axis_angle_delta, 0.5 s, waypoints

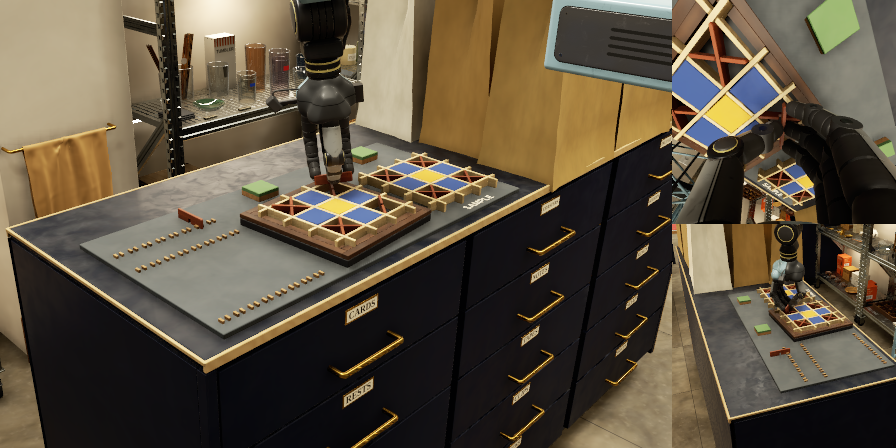R 650 11 80, -3 -12 -99, 75 -66 5, 0, tips 0 -13 175, 30 11 178, 0 10 178, -30 8 178. Base. Camera -177 997 574, 58 -70 -42, -76 -65 2

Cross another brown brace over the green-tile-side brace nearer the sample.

position: -0.3 0.3 -0.2; rotation: -0.06 0.60 -0.79 0.4; thumb: 0.0 2.0 -1.0; index: 0.0 -1.1 -0.5; middle: 0.0 -0.9 -0.4; ring: 0.0 -1.2 -0.5
base: 0.0 0.0 0.0
